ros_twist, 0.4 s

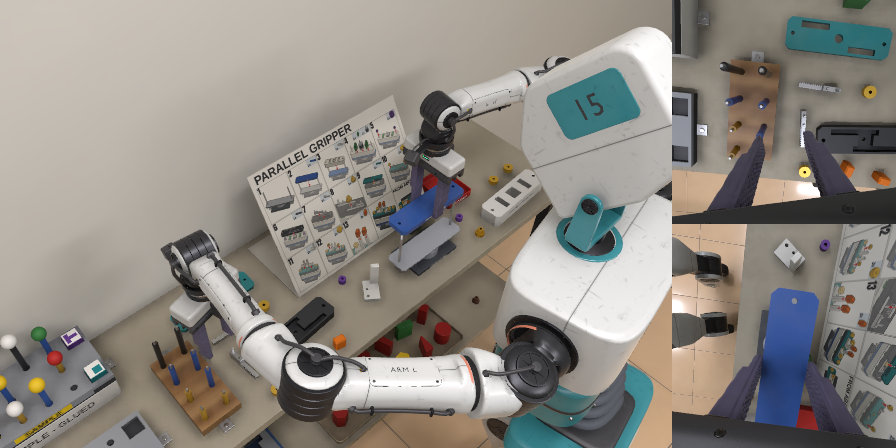R 432 -138 1004, 0 0 -100, 98 -18 0, 55. L 561 389 983, 0 -1 -100, 7 -100 1, 52. Base. Camera -45 795 2070, 42 -53 -74, -79 -62 0

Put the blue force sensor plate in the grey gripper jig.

right_twist: {linear: {x: -0.019, y: 0.004, z: -0.039}, angular: {x: 0.00, y: 0.00, z: 0.00}}
right_gripper: {position: 0.046}
left_twist: {linear: {x: 0.000, y: 0.000, z: 0.000}, angular: {x: 0.00, y: 0.00, z: 0.00}}
left_gripper: {position: 0.052}
cmd_vel: {linear: {x: 0.000, y: 0.000}, angular: {z: 0.000}}
